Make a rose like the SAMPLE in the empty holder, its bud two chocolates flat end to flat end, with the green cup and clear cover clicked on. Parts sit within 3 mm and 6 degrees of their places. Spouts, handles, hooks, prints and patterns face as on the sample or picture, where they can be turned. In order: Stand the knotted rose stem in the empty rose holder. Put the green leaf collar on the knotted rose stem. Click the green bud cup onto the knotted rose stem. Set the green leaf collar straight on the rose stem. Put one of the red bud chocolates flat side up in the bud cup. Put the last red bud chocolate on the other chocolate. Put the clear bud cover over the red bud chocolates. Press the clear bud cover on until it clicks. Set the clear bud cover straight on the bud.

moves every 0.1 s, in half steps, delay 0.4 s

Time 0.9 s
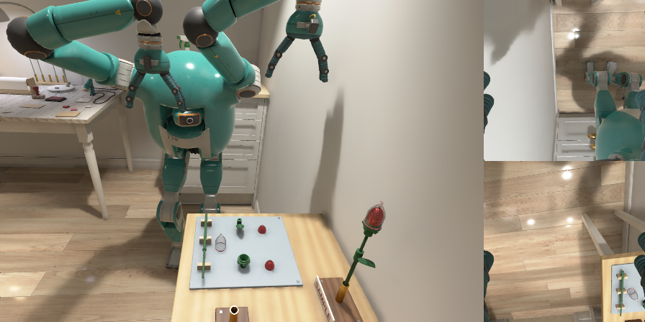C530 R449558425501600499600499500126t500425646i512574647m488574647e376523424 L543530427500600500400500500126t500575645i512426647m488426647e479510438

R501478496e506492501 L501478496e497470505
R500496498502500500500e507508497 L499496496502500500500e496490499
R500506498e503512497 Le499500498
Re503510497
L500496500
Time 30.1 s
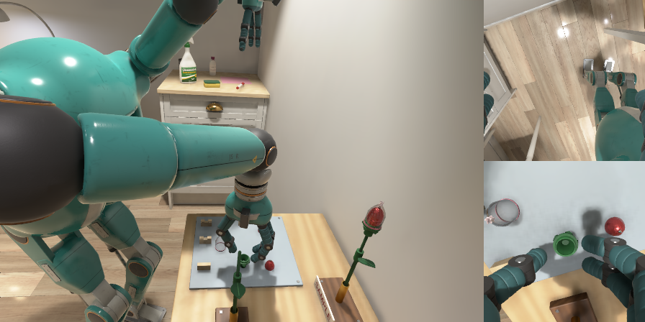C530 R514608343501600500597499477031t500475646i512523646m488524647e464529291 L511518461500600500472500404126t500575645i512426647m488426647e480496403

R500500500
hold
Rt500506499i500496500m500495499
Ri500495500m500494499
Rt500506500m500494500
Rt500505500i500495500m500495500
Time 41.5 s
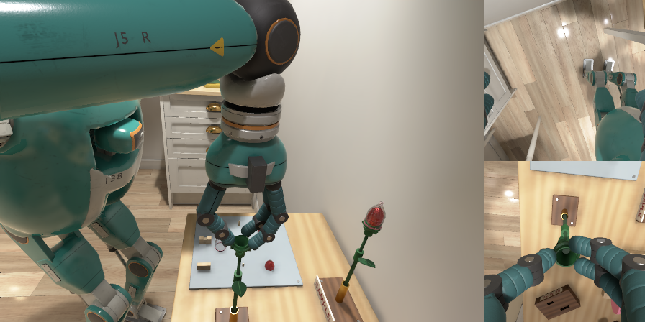C530 R508563310501600500597499524013t500484645i512512646m488516646e441513276 L511518461500600500472500404126t500575645i512426647m488426647e480496403

hold
hold
R500502500500494500500e496492501
R498504501500488500500e500494502
R498504501498490500500
R500504500500494500500
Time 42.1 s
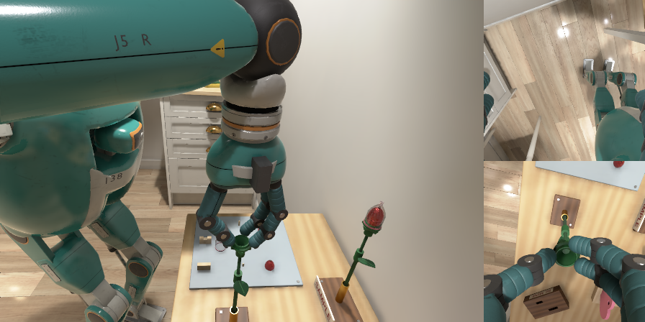C530 R508563310501600501594499533013t500484645i512512646m488516646e441514276 L511518461500600500472500404126t500575645i512426647m488426647e480496403

R500504500
hold
hold
hold
Rt500501500m500499500
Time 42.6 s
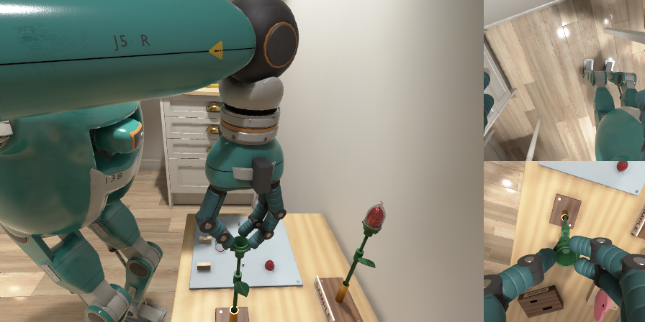C530 R508564311501600501592499539013t500484645i512512646m488516646e441513276 L511518461500600500472500404126t500575645i512426647m488426647e480496403

Rt500499500i500501500m500501500
Rt500498500i500503500m500502500
Rt500496500i500504500m500504500
Rt500495500i500505500m500505500
Rt500493500i500510500m500507500
Rt500494500m500505500
Ri500507500
hold
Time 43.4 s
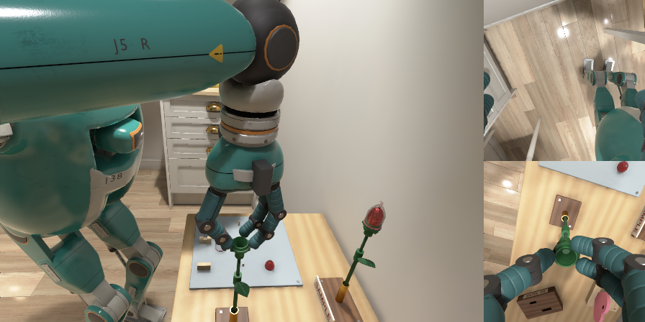C530 R508565311501600501592499539017t500482645i512514646m488518646e441513276 L511518461500600500472500404126t500575645i512426647m488426647e480496403

R500500500500498500500
R500502498500490500500
R503508497500480500500
R503524497500468500500
R502540499500458500500
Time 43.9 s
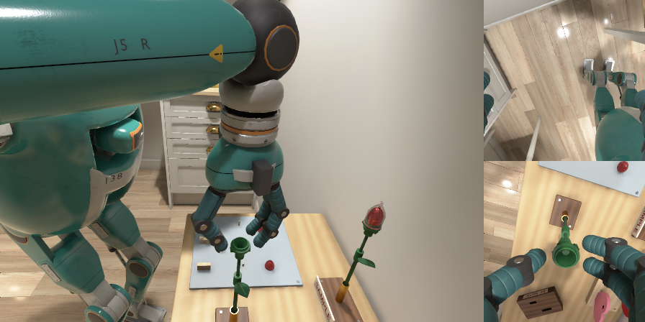C530 R508565311501600501592499539033t500475645i512524646m488525647e441513276 L511518461500600500472500404126t500575645i512426647m488426647e480496403

R500552502500456500500
R497556505500458500500
R496546507500472500500
R496532507500486500500
R497516505500494498500
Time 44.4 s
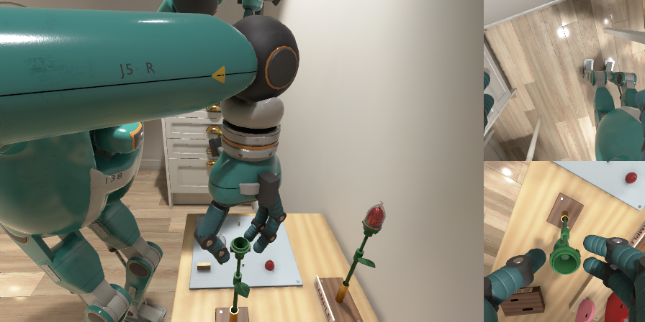C530 R509569310501600501581499559034t500474645i512525646m488525647e442516275 L511518461500600500472500404126t500575645i512426647m488426647e480496403

hold
hold
hold
R500508498502498500500t500504500i500493500m500495500
R501516496506496501500i500491500
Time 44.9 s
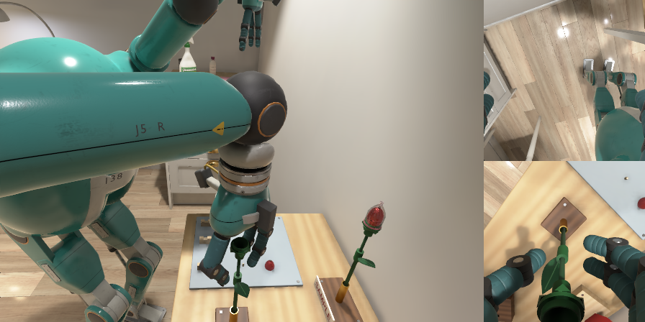C530 R508580312501600501565499576034t500474645i512525646m488525647e442521274 L511518461500600500472500404126t500575645i512426647m488426647e480496403

R501516496t500504500i500496500m500495500
R501510496504498501500t500504500i500496500m500495500
R500506498t500504500i500497500m500495500
R500502500t500504500e498494500
Rt500506498i500495498m500495498
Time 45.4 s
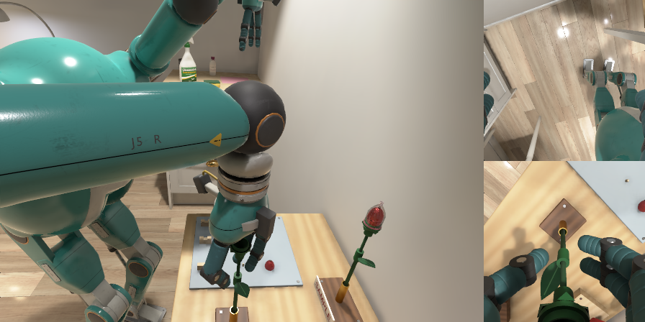C530 R508582311500600504564497577025t500478645i512519646m488521647e442522273 L511518461500600500472500404126t500575645i512426647m488426647e480496403

Rt500502500i500499500m500499500
Rt500501500i500499500m500498500
Rt500502501i500498501m500497501
Rt500503501i500497501
Rt500503501i500496501m500497501
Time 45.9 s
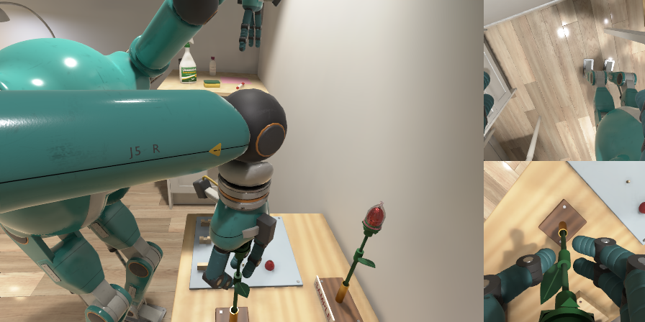C530 R508583311500600505563496577013t500484644i512514645m488515646e441522273 L511519461500600500472500404126t500575645i512426647m488426647e480496403

Rt500501500i500499500m500498500
Rt500503499i500497499m500496499
Rt500504499i500497499
R500500500500502500500m500496499
R500498500500506500500
R500498500500512500500
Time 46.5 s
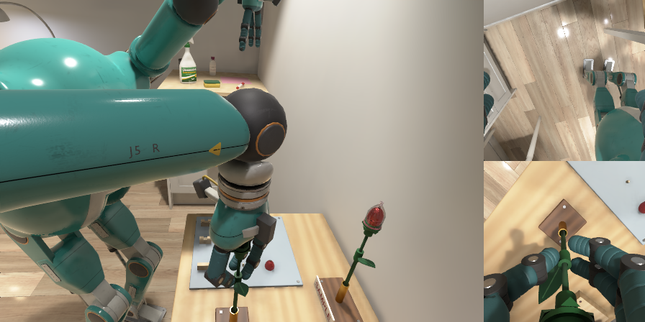C530 R508583311500600505563496577007t500487646i512511647m488512647e441522273 L511518461500600500472500404126t500575645i512426647m488426647e480496403

R500498500500516500500
R500500500t500502499
R500502500500504500500t500501499m500497499
Ri500501500
Rt500501500
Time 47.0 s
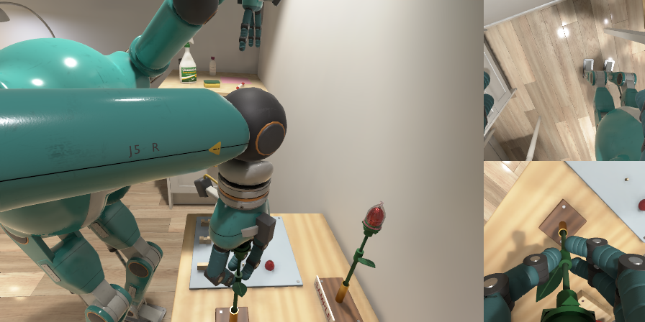C530 R508583311500600505567496574004t500489645i512509646m488511647e441522273 L511518461500600500472500404126t500575645i512426647m488426647e480496403

Rt500503499i500499500m500496498
Ri500499500
Rt500502499m500497499
Rt500501500i500501500m500499500
Rt500499500i500502500m500501500
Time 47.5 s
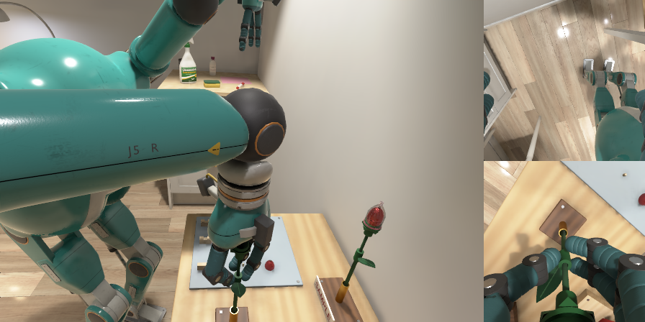C530 R508583311501600505570496571005t500488645i512509646m488511647e441522273 L511518461500600500472500404126t500575645i512426647m488426647e480496403

Rt500497500i500503500m500502500
Rt500496500i500504500m500504500
Rt500495500i500505500m500505500
Rt500489500i500512501m500512500
Rt500490500i500512501
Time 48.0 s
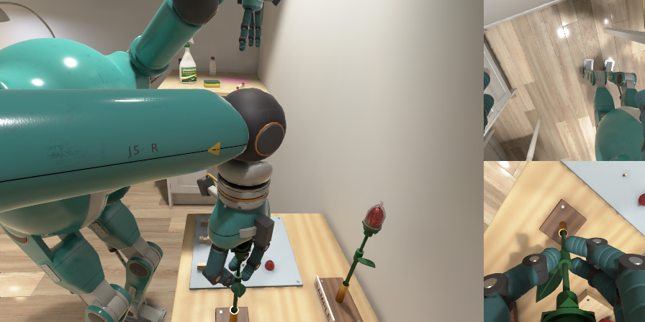C530 R508583311501600505570496571005t500488645i512509646m488511647e441522273 L511518461500600500472500404126t500575645i512426647m488426647e480496403

hold
hold
Ri500502500
hold
R500498500
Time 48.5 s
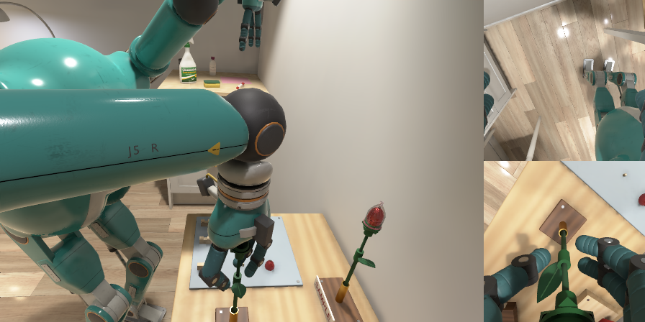C530 R508583311501600505570496571027t500477646i512520647m488522647e441522273 L511518461500600500472500404126t500575645i512426647m488426647e480496403

R502488500498500500500
R502474499496500499500
R503454497494500499500
R503436495494500501500
R503426497
R502430499498500500500e501468513
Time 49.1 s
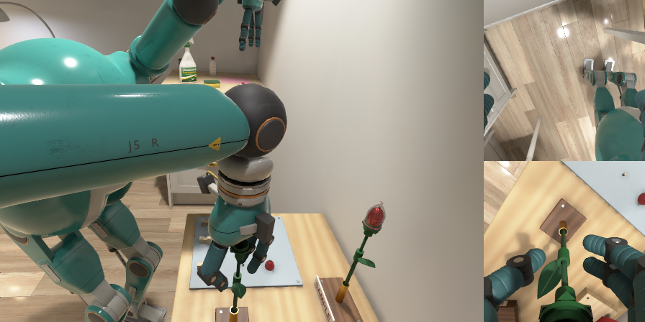C530 R508581311501600504570497571033t500474645i512525647m488525647e441521273 L511518461500600500472500404126t500575645i512426647m488426647e480496403

R500446498
R500464500
R500484500
hold
hold
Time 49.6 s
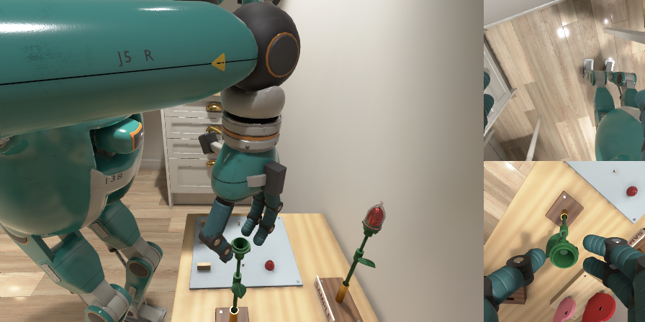C530 R509564310501600501570499571034t500474645i512525647m488525647e441515275 L511518461500600500472500404126t500575645i512426647m488426647e480496403

R501490506t500504500i500496500m500496500
R502486519502504499500t500507498i500494498m500493498
R506502545508516492500t500503500i500497500m500497500
R509524566516528485500t500509497i500493498m500492498
R509542576527540482500t500499501i500501501m500501501
R508552578536548478500m500502500e477524476
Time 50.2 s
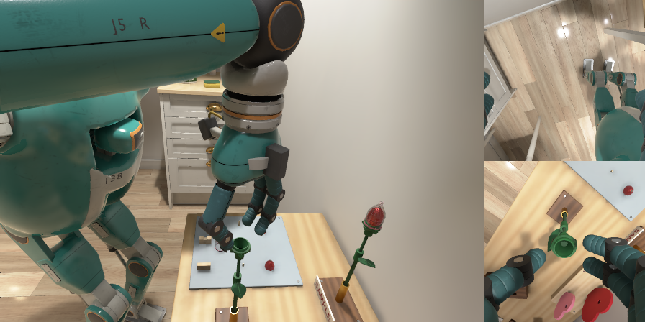C530 R509560310501600500570499571032t500475645i512524647m488524647e442513276 L511518461500600500472500404126t500575645i512426647m488426647e480496403

R509558576542552477500i500503501e475526476
R509562574548554481500e477532476
R510564570549552485500e484534480
R512566571552550488500
R514566569556546489500
